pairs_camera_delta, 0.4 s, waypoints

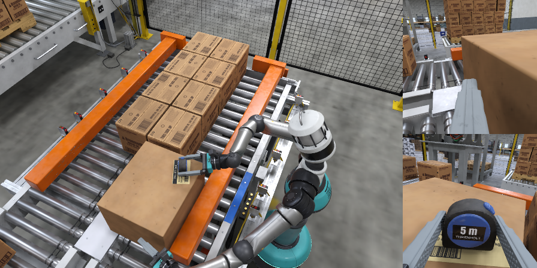R -89 141 1337, -98 13 14, -1 -76 65, 72. L -236 425 1204, -74 -42 52, 66 -60 45, 0. Camera 2165, 0 -65 -76

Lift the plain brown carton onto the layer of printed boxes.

R: position x=+1 y=+4 z=+3 rotation rx=+0.0 ry=-0.1 rz=+0.0 grip=+8 | L: position x=+0 y=+0 z=+0 grip=+1
